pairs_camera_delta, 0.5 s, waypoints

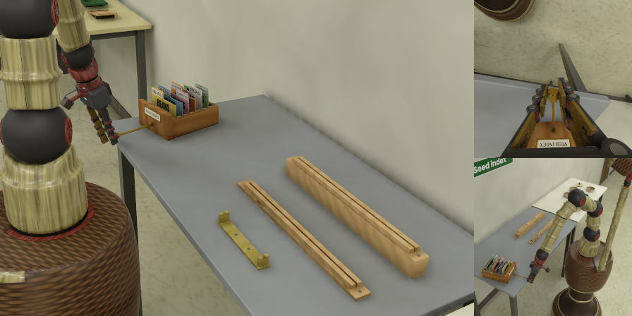R -372 -63 1641, 16 76 63, -69 -37 62, 21. Base. Camera 775, 4 -88 -48

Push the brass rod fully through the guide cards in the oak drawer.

position x=+8 y=-3 z=+6 rotation rx=-0.8 ry=-0.4 rz=+0.6 grip=-20 | base forward=+0 left=+0 turn_left=+0.0
